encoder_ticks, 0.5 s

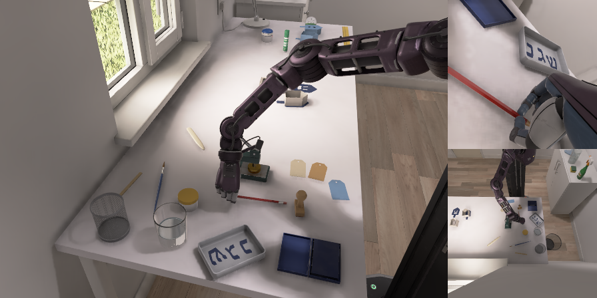R joints 42 67 -79 65 -53 42 95, 409 -414 17, -7 -10 -99, 58 80 -12, 0, tips 14 28 90, 16 42 92, 6 37 53, -8 35 48, -18 34 43. Torso joints 709. Camera 788 198 737, -40 -69 -60, -87 50 -1
2529,2815,1150,2782,1448,2529,3125,0,14,28,90,16,42,92,6,37,53,-8,35,48,-18,34,43,709

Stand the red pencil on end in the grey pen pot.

2572,2873,1143,2868,1407,2543,3197,0,16,37,87,18,33,85,5,37,53,-9,36,48,-18,35,42,709
